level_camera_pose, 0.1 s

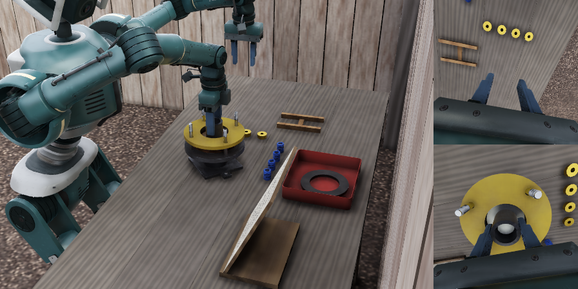R -28 771 1398, -1 100 0, 33 1 95, 46. L 66 686 1661, 0 100 0, -94 0 33, 46. Base. Camera 898, -1 51 86, 100 3 0
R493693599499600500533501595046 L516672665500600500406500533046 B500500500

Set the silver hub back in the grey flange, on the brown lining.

R493692599500600500533500595036
